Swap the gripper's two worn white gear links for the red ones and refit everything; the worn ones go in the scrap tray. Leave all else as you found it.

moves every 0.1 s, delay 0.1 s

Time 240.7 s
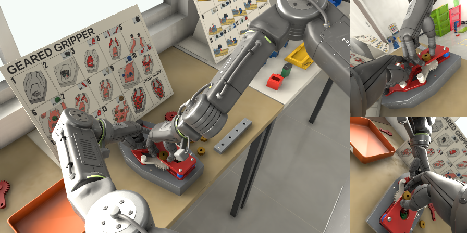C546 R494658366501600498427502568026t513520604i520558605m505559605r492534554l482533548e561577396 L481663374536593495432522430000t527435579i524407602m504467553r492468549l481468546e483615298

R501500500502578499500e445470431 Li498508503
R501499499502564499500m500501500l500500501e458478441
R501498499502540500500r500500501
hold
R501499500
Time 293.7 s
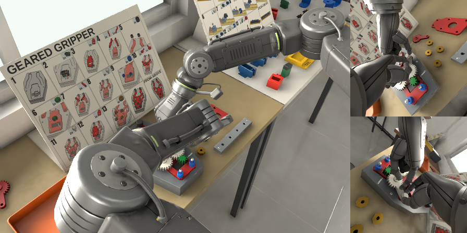C546 R499660386500600500427500432003t514528604i513550605m505538553r491536547l482535543e586599411 L506660369510599488561485422000t527435579i524408602m504467553r492468549l481468546e481583295

Rt502518493i503482492
Rt500511496i502488495
Ri502489495m500500501r500500501
Rt498494503i498506503m500499510r500498509l501498507
Rt499499501i497502501m500499509
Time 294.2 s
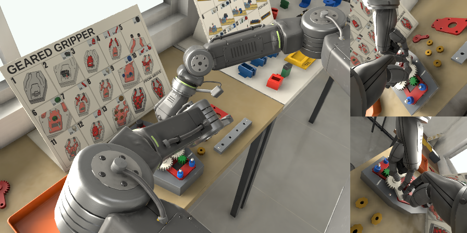C546 R499659386500600500427500432000t514534603i517543604m505537556r491535549l482534545e586599411 L506660369510599488561485422000t527435579i524407602m504467553r492468549l481468546e481583295

Rt499499500i498502500r500499506
Rt500496500i499506500
Rt499491501i498510501
Rt499490501i498511501
Ri499507501 Li499504501
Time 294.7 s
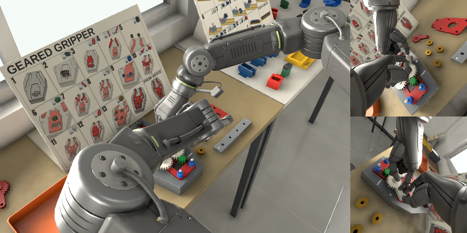C546 R499659386500600500427500432007t513525604i513553605m505537562r491534555l482533550e586599411 L506660369510599488561485422000t527435579i524408602m504467553r492468549l481468546e481583295

R500499499
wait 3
Li499505502
R500499499
hold
R500501499
R500503499
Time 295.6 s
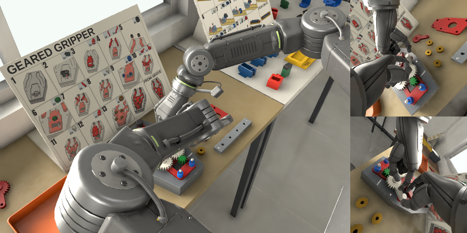C546 R499659386500600500427500432012t512522604i513556605m505537562r491534555l482533550e586599411 L506660369510599488561485422000t527435579i524408602m504467553r492468549l481468546e481583295

R500506499
R500507499e497500499
R500506499 Le502501503
hold
R500501499
